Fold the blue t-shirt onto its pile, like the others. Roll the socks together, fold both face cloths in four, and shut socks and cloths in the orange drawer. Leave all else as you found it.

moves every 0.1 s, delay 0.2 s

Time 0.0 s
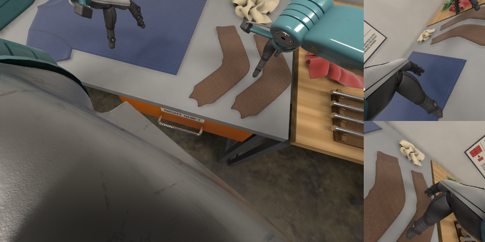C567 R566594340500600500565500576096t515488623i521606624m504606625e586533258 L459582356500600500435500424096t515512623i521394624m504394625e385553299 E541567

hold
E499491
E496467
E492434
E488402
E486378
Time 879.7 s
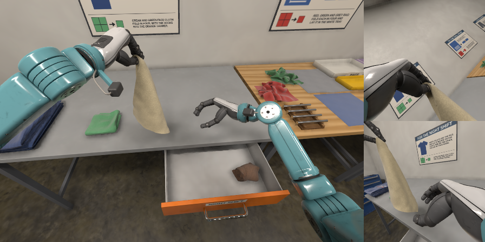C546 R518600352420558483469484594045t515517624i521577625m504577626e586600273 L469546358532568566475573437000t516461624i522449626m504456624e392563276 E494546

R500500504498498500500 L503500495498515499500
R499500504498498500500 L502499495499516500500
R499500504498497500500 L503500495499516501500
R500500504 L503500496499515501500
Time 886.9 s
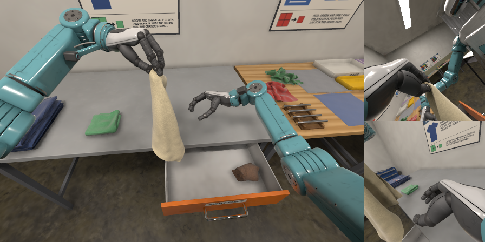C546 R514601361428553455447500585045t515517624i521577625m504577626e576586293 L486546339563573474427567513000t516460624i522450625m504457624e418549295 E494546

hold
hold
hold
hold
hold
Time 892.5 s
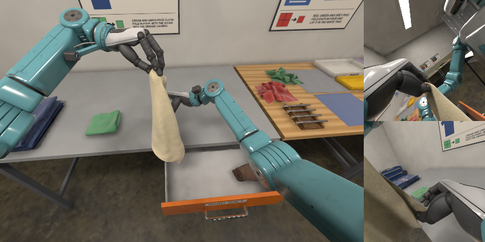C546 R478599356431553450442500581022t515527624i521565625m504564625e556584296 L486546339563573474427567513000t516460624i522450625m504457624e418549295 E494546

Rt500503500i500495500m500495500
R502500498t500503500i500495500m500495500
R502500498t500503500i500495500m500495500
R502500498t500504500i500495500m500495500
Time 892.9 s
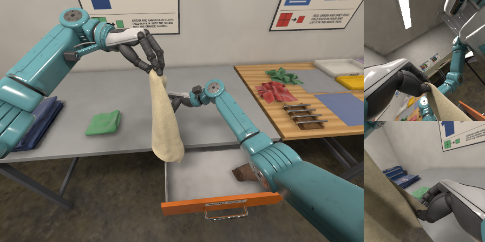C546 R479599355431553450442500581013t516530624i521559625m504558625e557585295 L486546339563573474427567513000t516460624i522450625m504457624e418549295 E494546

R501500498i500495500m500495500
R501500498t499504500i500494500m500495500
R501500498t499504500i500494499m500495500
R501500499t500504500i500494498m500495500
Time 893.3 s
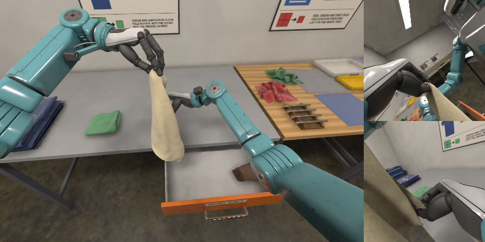C546 R480599354431553450442500581003t515534624i521553626m504552625e558586295 L486546339563573474427567513000t516460624i522450625m504457624e418549295 E494546

Rt500505500m500496500
Rt500506500
Rt501509497i499495498m500497498
Rt503524490i498484493m501491495
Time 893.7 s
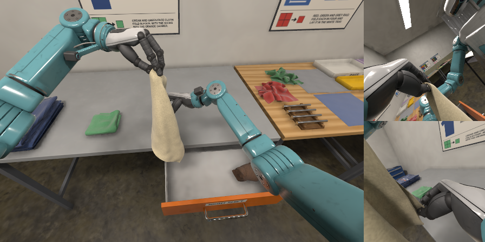C546 R480599354431553450442500581000t515535625i522551625m504548626e558587294 L486546339563573474427567513000t516460624i522450625m504457624e418549295 E494546

Rt505537481i496475488m501486492
Rt506540478i498473485m501486491
hold
hold
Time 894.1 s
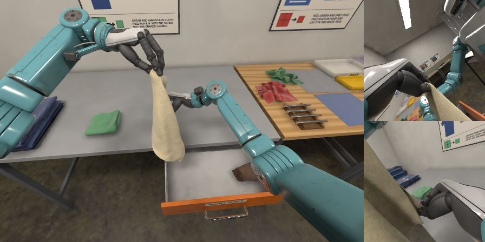C546 R480599354431553450442500581000t515536625i521548625m505546625e558587294 L486546339563573474427567513000t516460624i522450625m504457624e418549295 E494546

Rt506540478
hold
hold
hold
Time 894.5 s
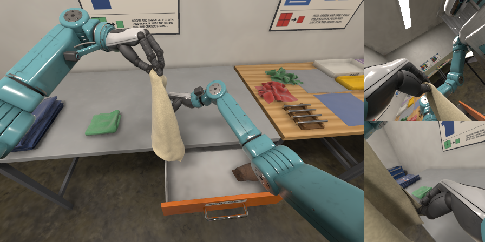C546 R480599354431553450442500581000t515537624i521548625m505545625e558587294 L486546339563573474427567513000t516460624i522450625m504457624e418549295 E494546

hold
hold
B501493500
B501479499
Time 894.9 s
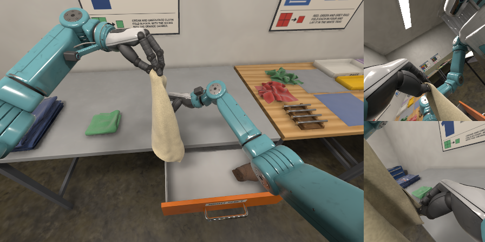C546 R480599354431553450442500581000t515537624i521548625m505545625e558587294 L486546339563573474427567513000t516460624i522450625m504457624e418549295 E494546

B502464498
B503453498
B503450498
B502456498
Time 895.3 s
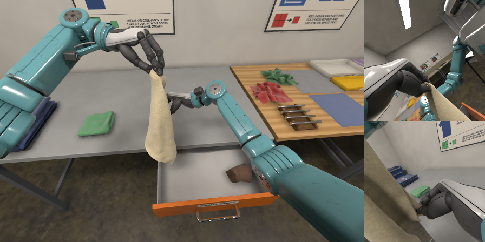C546 R480599354431553450442500581000t515537624i521548625m505545625e558587295 L486546339563573474427567513000t516460624i522450625m504457624e417549295 E494546

B502469499
B501485500
hold
hold
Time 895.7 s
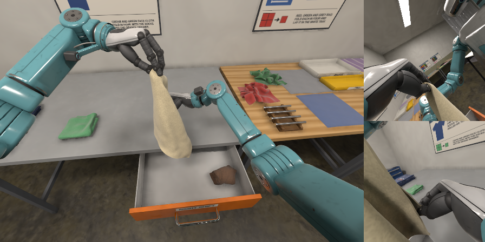C546 R479599354431552450442500581000t515537624i521548625m505545625e557587294 L485546339563574474427567513000t516460624i522450625m504457624e417549295 E494546

hold
hold
hold
hold
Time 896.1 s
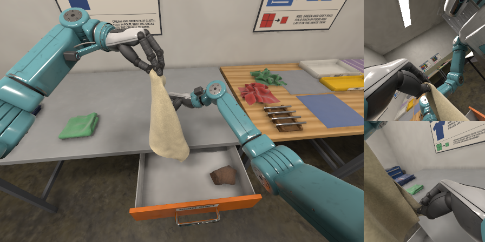C546 R480599354431553450442500581000t515537624i521548625m505545625e558587295 L486546339563573474427567513000t516460624i522450625m504457624e418549295 E494546

hold
hold
hold
hold
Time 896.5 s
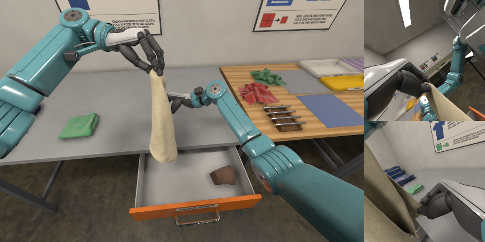C546 R480599354431553450442500581000t515537624i521548625m505545625e558587294 L486546339563573474427567513000t516460624i522450625m504457624e418549295 E494546

hold
R500499500 L500499500
Re501504501 Le499502501
Re502508502 Le498505502
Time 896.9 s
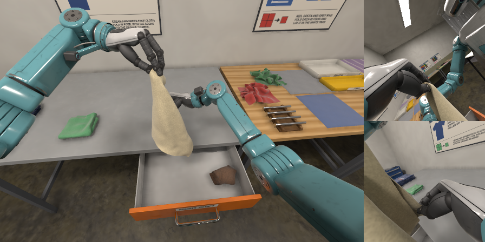C546 R480599354431553450442500581000t515537624i521548625m505545625e558587294 L486546339563573474427567513000t516460624i522450625m504457624e418549295 E494546

R500500500e502511503 Le498507503
Re502512504 Le498507503
Re503514505 Le498509504
R500499500e503516506 L500498499e498510505
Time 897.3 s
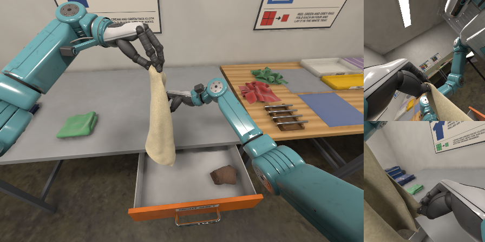C546 R480594352431553450442500581000t515537624i521548625m505545625e559586294 L486542338563573474427567513000t516460624i522450625m504457624e417547295 E494546

Re503517507 Le497511505
Re503518508 L500499500e497511506
Re502519509 Le498512506
R500499500e502519509 Le498512507
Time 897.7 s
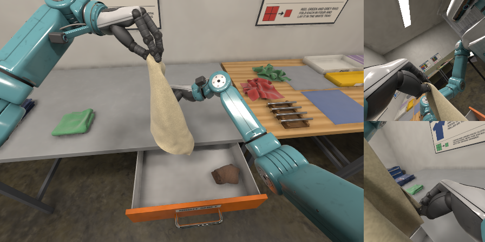C546 R480586349431553450442500581000t515537624i521548625m505545625e561586294 L486534335563573474427567513000t516460624i522450625m504457624e416543294 E494546

Re502518510 Le498512507
Re501518510 Le499512507
Re501518510 Le499512507
Re501516510 L500500500e499511507
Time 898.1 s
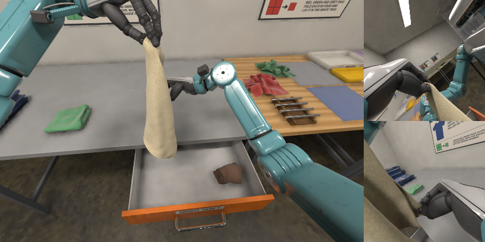C546 R481576346431553450442500581000t515537624i521548625m505545625e562584295 L486524331563573474427567513000t516460624i522450625m504457624e416539293 E494546

Re501515510 Le499510506
R500500500e500513509 Le499509506
Re500512508 Le500508505
Re500510507 L500500500e500507504
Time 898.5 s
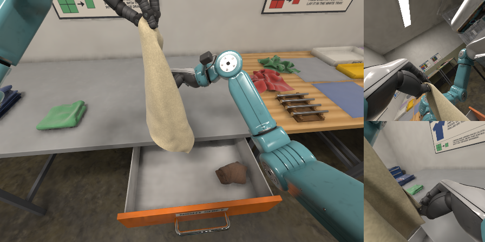C546 R481569342431553450442500581000t515537624i521548625m505545625e562581295 L487516328563573474427567513000t516460624i522450625m504457624e416534292 E494546

R500501500e500508505 L500501500e500506504
Re500506504 Le500504503
R500501500 L500501500
hold
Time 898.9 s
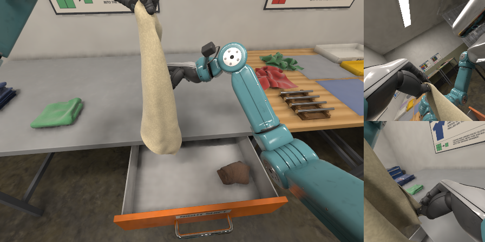C546 R481563340431553450442500581000t515537624i521548625m505545625e562580295 L487511326563573474427567513000t516460624i522450625m504457624e416532291 E494546

hold
hold
hold
hold
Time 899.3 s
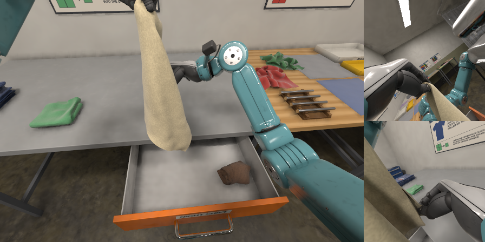C546 R481563340431553450442500581000t515537624i521548625m505545625e563581296 L487511325563573474427567513000t516460624i522450625m504457624e416532292 E494546

L500500500
hold
hold
hold
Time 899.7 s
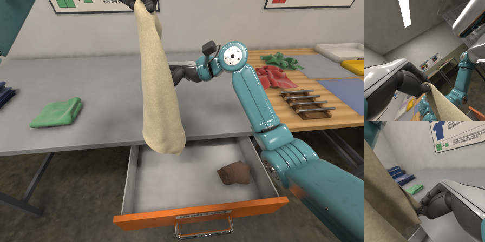C546 R481563340431553450442500581000t515537624i521548625m505545625e562581296 L487511325563573474427567513000t516460624i522450625m504457624e416532292 E494546

hold
hold
hold
hold
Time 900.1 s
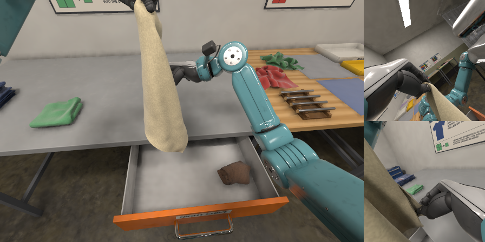C546 R481563340431553450442500581000t515537624i521548625m505545625e562581296 L487511325563573474427567513000t516460624i522450625m504457624e416532291 E494546

hold
hold
hold
hold
